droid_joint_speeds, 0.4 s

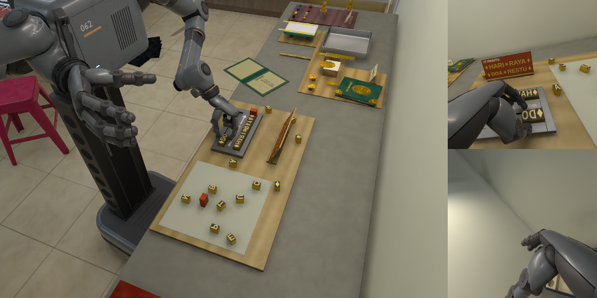R joints -38 95 63 140 -143 59 -21, 514 -279 522, 89 43 -12, 44 -90 4, 96, tips 17 -13 122, 29 106 123, 6 107 125, -18 107 121. L joints -4 56 -56 131 -11 -64 111, 394 128 42, 9 -39 -91, -89 -44 10, 15, tips 16 -25 123, 26 -69 125, 6 -44 68, -13 -41 60. Torso joints 713. Camera 864 -556 849, -39 56 -73, 85 53 -5

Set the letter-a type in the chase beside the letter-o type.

[0.00, -0.01, -0.01, 0.00, -0.01, 0.00, 0.01, 0.00, 0.000, 0.000, 0.000, 0.000, 0.000, 0.000, 0.000, 0.000, 0.000, 0.000, 0.000, 0.000, 0.14, -0.02, -0.01, 0.13, 0.12, -0.25, -0.07, 0.81, 0.002, 0.009, 0.001, 0.001, 0.000, -0.003, 0.000, 0.000, 0.010, 0.000, 0.003, 0.010, 0.003]
